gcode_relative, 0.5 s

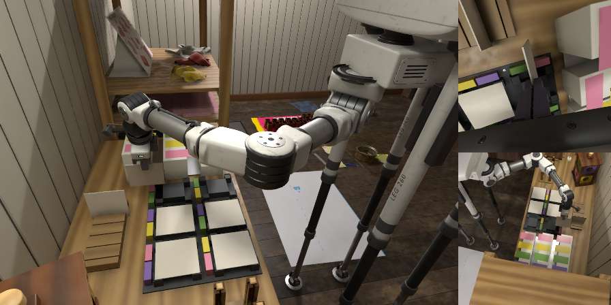R 803 -103 159, 4 -26 -97, 1 -97 26, 1. Base. Camera 697 601 659, -18 -81 -55, -98 19 4

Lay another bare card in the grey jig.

G91 G1 X-65.5 Y-13.4 Z-18.0 A-14.2 B-1.5 C0.7 S0.0
